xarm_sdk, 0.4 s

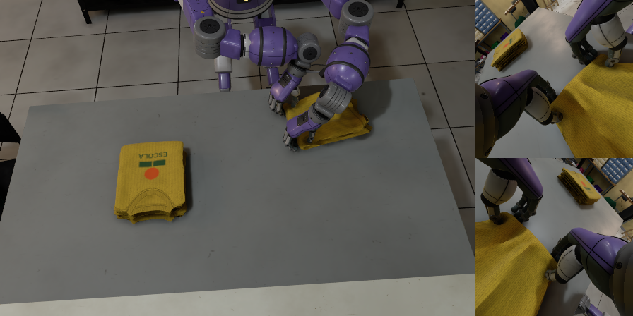R 491 91 17, -6 13 -99, 42 -90 -14, 27, tips 15 25 124, 21 68 125, 4 67 125, -13 66 122. L 625 115 19, 1 14 -99, 9 99 14, 28, tips 15 -24 125, 21 -67 125, 4 -67 125, -13 -67 122. Base. Camera 1510 -95 1237, -57 1 -82, 9 99 -6
right.set_servo_cartesian([490.6, 91.4, 17.3, -171.9, -0.1, 25.1])
right.set_gripper_position(241)
right.move_thumb(14.6, 25.1, 124.1)
right.move_index(20.8, 67.6, 125.1)
right.move_middle(4.2, 67.0, 125.3)
right.move_ring(-12.6, 66.2, 122.0)
left.set_servo_cartesian([625.3, 114.5, 18.9, 172.0, 0.0, 174.7])
left.set_gripper_position(244)
left.move_thumb(15.0, -24.4, 124.7)
left.move_index(21.0, -67.3, 125.3)
left.move_middle(4.2, -66.7, 125.1)
left.move_ring(-12.5, -67.4, 121.8)
base.move(0.0, 0.0, 0.0)

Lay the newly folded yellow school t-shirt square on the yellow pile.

right.set_servo_cartesian([489.4, 94.8, 16.1, -171.9, -0.1, 25.1])
right.set_gripper_position(138)
right.move_thumb(14.6, 30.9, 124.1)
right.move_index(20.8, 61.5, 125.1)
right.move_middle(4.2, 58.9, 125.4)
right.move_ring(-12.6, 57.1, 121.8)
left.set_servo_cartesian([625.3, 118.9, 15.8, 172.2, -0.1, 174.7])
left.set_gripper_position(35)
left.move_thumb(15.0, -32.7, 124.4)
left.move_index(21.0, -59.6, 125.5)
left.move_middle(4.2, -58.7, 125.1)
left.move_ring(-12.5, -58.2, 121.8)
